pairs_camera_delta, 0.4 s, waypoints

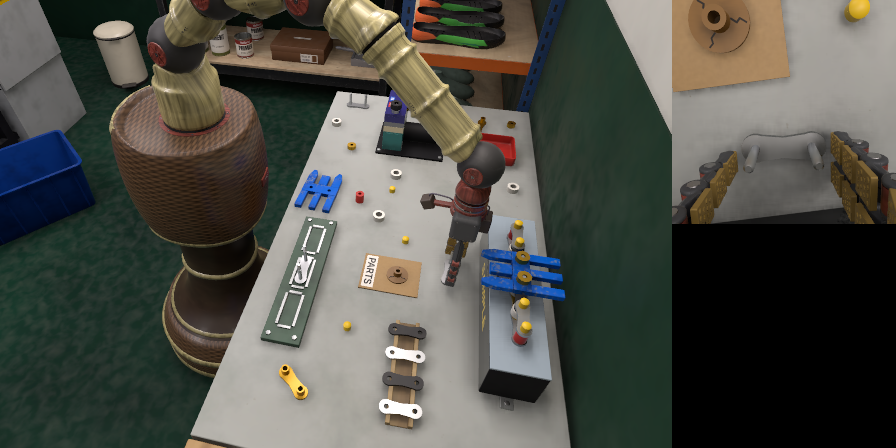R 259 88 1017, 1 70 72, 31 -69 66, 78. Base. Camera 1623, 0 -70 -72

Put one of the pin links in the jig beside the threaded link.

position x=+0 y=+0 z=+0 rotation rx=-0.3 ry=-0.5 rz=-0.1 grip=-40 | base forward=+0 left=+1 turn_left=+0.0
